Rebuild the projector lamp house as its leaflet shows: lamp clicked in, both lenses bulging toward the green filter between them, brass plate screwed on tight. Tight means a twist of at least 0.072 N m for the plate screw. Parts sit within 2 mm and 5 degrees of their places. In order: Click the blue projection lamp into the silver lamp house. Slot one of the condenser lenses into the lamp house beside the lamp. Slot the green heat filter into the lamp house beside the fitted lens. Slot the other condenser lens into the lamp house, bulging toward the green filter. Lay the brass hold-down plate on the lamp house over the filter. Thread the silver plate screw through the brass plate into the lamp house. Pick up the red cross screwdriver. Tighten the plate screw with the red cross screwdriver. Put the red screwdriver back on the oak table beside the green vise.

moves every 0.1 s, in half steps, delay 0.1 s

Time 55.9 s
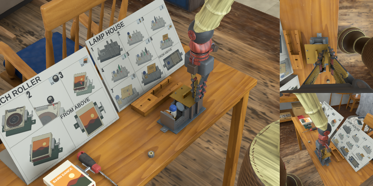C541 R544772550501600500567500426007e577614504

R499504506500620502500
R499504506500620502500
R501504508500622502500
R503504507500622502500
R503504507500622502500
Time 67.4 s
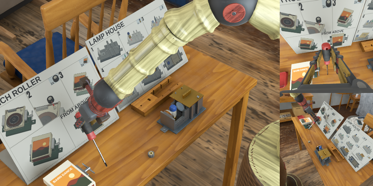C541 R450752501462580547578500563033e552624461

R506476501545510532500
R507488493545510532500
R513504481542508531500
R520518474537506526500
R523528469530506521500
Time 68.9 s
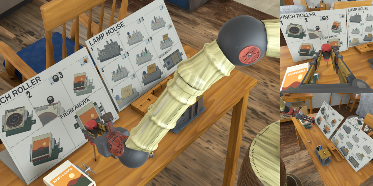C541 R457756491453550572584500555032e555639449

R512504490465500478500
R510506490465500478500
R510506490465500478500
R511508492465500478500
R511508494468500480500
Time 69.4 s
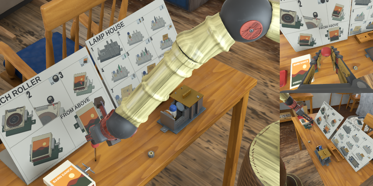C541 R459756488465577554584500555032e555626454

R509508494470498481500
R507506495472498481500
R506506497474500482500
R506506499479500488490
R506504499
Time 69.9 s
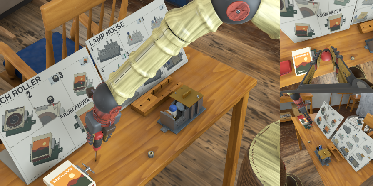C541 R460757486479592533584500555031e550619459

hold
hold
hold
hold
hold
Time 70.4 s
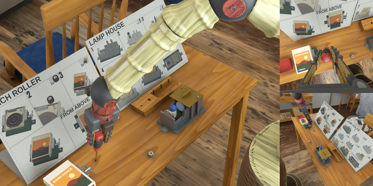C541 R460757486481594529584500555031e549619460

hold
R504476501498500498500
R504446501
R502410502496502499500
R506390501493504497500
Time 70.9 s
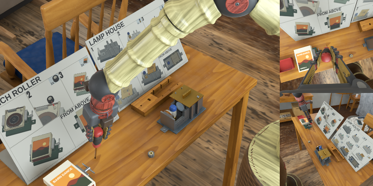C541 R460751486482595527584500555031e551616461

R513380506493504495500
R523386516493504493500
R545410534493504493500
R569436554491504494500
R588466569491504494500
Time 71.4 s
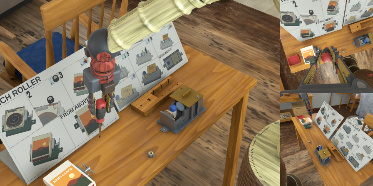C541 R466725491487597522585500552031e564605462

R595484574493504495500
R595496574495504495500
R593496572495504495500
R593496572495504493500
R595498574495504493500
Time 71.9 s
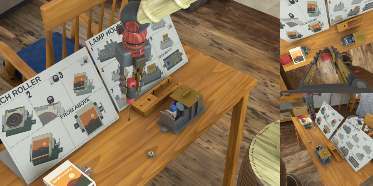C541 R489723509490598515587501549031e579599467

R596498576495504495500
R598496575495504495500
R597496573495504495500
R595496574495504495500
R595498574495504493500
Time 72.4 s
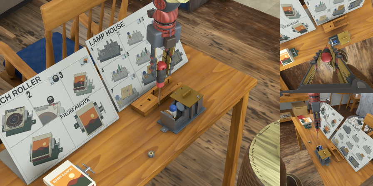C541 R513723528494599509589501546031e589597470

R595498574495504493500
R595498574495504495500
R593498574495504495500
R588506569493504495500
R574518559495504495500
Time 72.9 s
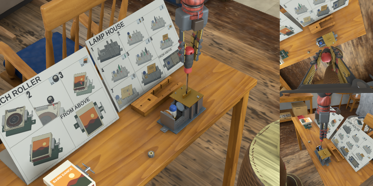C541 R536723547498600502590501543031e594597476

R545534536497502494500
R519542513
R504528499
R502510498500500500500
R502496498
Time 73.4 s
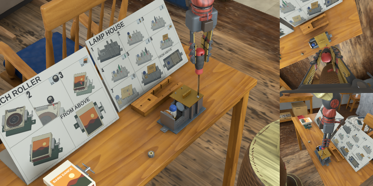C541 R544731553500600500591500542031e592599483

hold
R502498500
R502508500
R504518499500508500500
R506514501500548500500
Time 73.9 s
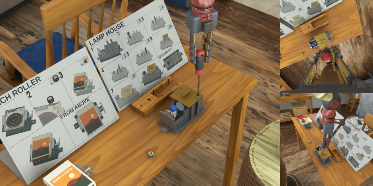C541 R544732553500600499591500542031e592599484

R510506500500592500500
R512504500500616500500
R512504498500620500500
R511504496500620500500
R511504496500620500500
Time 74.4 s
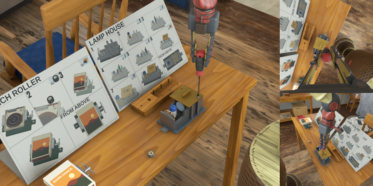C541 R546733553500600500592500460031e592600484

R511504494498622500500
R511504492498622500500
R508504490500622500500
R506504489500622500500
R504504489500620500500
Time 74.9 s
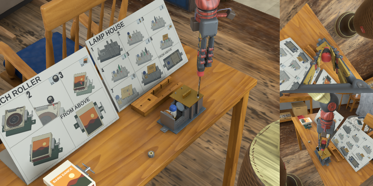C541 R547733552500600500510500400031e593599483

R502504489498620502500
R500504490498622502500
R498504490498622502500
R496504491500622500500
R496504491500620502500
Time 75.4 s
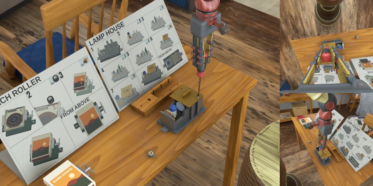C541 R547733550500600500418500443031e594599482

R495504495498620502500
R495504497498622502500
R494504499498622502500
R494504499500622502500
R496504501500620502500
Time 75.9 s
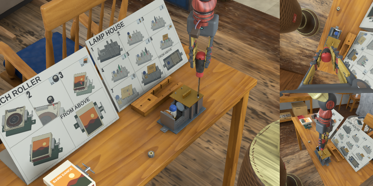C541 R544733549501600500410501544031e593599482

R496504503500620502500
R497504507498622502500
R499504506498622502500
R501504506500622502500
R503504506500620502500
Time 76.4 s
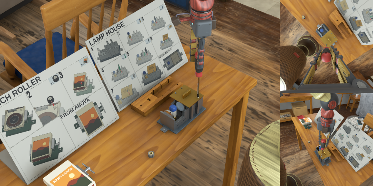C541 R543733551500600499495501600031e591599483

R503504507500620502500
R505502507500614500500
R505496503500576500500
R504488499500524502500
R503488495500456502500
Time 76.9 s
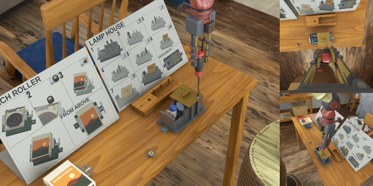C541 R543733552500600500572500570031e591600484

R500490492500406500500
R500496490502382498500
R500496490502378500500
R504496489500376500500
R506496489500376500500
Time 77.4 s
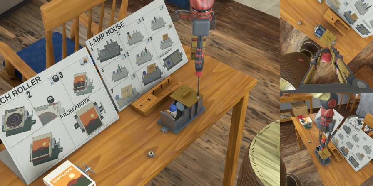C541 R543732550500600500494500600031e592599482

R508496490500376500500
R509496494500376500500
R511498496500376498500
R512498498502376498500
R512498498502376500500
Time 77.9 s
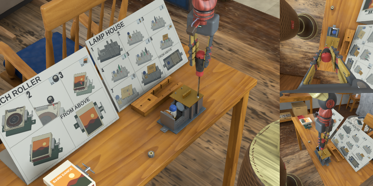C541 R545732549500600500404500529031e593598481

R512496500500376500500
R513496502500374498500
R511496506502374498500
R507496507502376500500
R505496507500376500500
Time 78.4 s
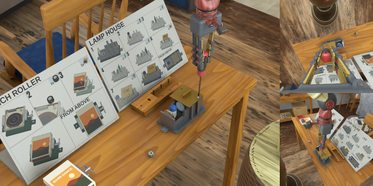C541 R547732550500600500423500436031e594598481

R506496509500376500500
R504498509502376500500
R501498508502376500500
R499496506502374500500
R497496507502374500500
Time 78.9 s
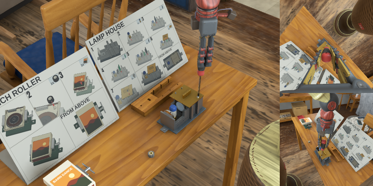C541 R547732552500600500522500403031e594599482

R495496507502384500500
R497496505502426500500
R500496500500470500500
hold
hold
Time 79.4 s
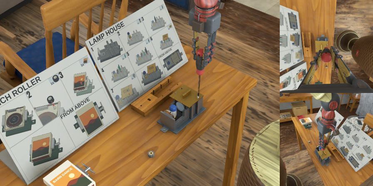C541 R546732553500600500578500438031e593599483

hold
hold
R502498500500498500500
hold
hold
hold
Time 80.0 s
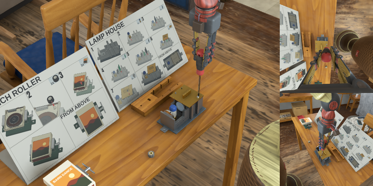C541 R546732553500600500579500438031e593599483

R502506498
R502514498500510500500
R503512495500550500500
R507506495500594502500
R507506493500618502500
R507506493498624502500
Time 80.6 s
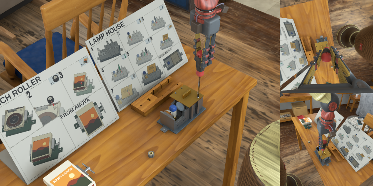C541 R547733552500600500554500416031e593599483

R502506491498626502500
R502506491500626502500
R500506490500626502500
R500506490500626502500
R499506492500626500500
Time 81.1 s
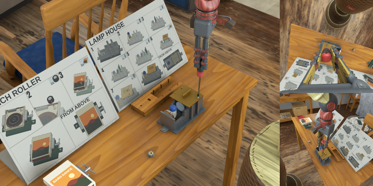C541 R547733551500600500450500413031e593599482

R497506493500626500500
R497506494498626500500
R497506494500626502500e494508501
R497506496500626502500
R496506499500626502500
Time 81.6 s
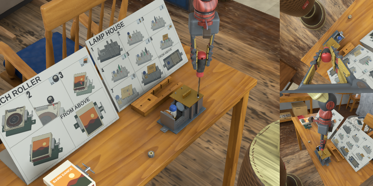C541 R545733549500600500400500505031e593599482

R496506501498626502500
R496506503498626502500
R497506505498626502500
R499506504500626502500
R501506504500626502500
